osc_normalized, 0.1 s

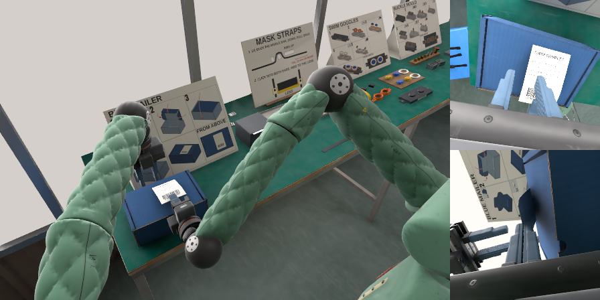R 641 320 118, 98 -16 -14, -13 2 -99, 0. L 717 350 162, 0 0 -100, -13 -99 0, 30. Base. Camera 78 538 782, 62 -45 -64, -61 -79 -4

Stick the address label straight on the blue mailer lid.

[-0.001, -0.006, -0.047, 0.000, 0.000, 0.000, 1.00, 0.030, -0.089, -0.079, -0.009, 0.005, -0.021, 0.45, 0.000, 0.000, 0.000]
